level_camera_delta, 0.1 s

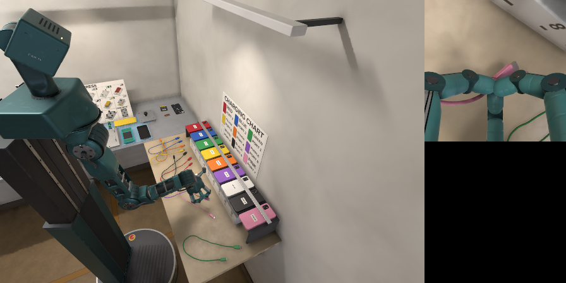R -16 943 614, 41 91 -5, 35 -21 -91, 0, tips 0 -9 138, 5 3 136, -8 5 138. Base. Camera 1016, 2 67 75, 100 -3 0

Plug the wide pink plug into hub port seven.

R506514509500483497500t500513490i487493488m517490485 B500500500
